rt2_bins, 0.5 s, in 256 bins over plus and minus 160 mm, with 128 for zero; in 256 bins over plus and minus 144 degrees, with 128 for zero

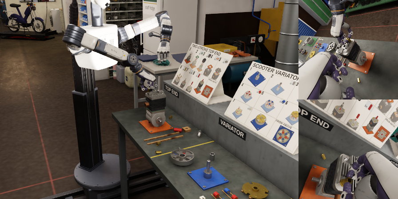R 539 -148 217, 0 0 -100, 75 66 0, 2, tips 18 34 106, 19 58 108, 6 45 62, -10 43 56, -22 42 51. L 480 98 322, 0 0 -100, -31 95 0, 15, tips 17 -26 106, 17 -68 107, 6 -43 74, -10 -40 66, -22 -40 59. Base. Camera 1370 -1501 787, -49 79 -36, 85 52 -1

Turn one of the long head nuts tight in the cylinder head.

0 128 128 128 128 128 93 255 128 128 128 128 128 128 128 128 128 128 128 128 128 128 128 128 128 128 128 128 128 216 128 128 128 128 128 128 128 128 128 128 128 128 128 128 128 128 128 128
